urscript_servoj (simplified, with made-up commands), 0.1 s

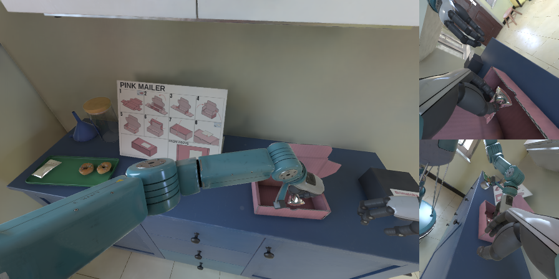R joints -6 76 6 109 113 -63 -63, 380 -357 920, 4 10 -99, 34 93 11, 36, tips 15 21 125, 21 72 125, 4 72 125. L joints 66 -11 -78 65 50 -51 -16, 473 -209 860, 26 0 -97, -9 100 -3, 11, tips 15 -31 125, 21 -58 126, 4 -57 126. Torso joints 302. Base. Head 10 44. Camera 151 14 1361, 71 13 -69, 18 -98 0
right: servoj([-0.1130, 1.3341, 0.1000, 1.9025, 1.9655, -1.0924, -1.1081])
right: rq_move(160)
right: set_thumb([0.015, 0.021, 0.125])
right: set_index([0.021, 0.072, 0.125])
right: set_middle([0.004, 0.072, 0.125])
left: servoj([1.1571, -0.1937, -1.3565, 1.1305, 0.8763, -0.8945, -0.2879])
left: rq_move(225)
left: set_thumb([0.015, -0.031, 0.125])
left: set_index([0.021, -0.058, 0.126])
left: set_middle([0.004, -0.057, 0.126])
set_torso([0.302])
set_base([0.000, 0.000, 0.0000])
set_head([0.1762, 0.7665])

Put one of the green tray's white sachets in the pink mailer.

right: servoj([-0.1160, 1.3338, 0.1036, 1.9029, 1.9664, -1.0929, -1.1086])
right: set_thumb([0.015, 0.021, 0.124])
right: set_index([0.021, 0.073, 0.125])
left: servoj([1.1629, -0.1907, -1.4645, 1.0652, 0.9235, -0.7693, -0.2701])
left: rq_move(255)
left: set_thumb([0.015, -0.035, 0.124])
left: set_index([0.021, -0.056, 0.125])
left: set_middle([0.004, -0.055, 0.124])
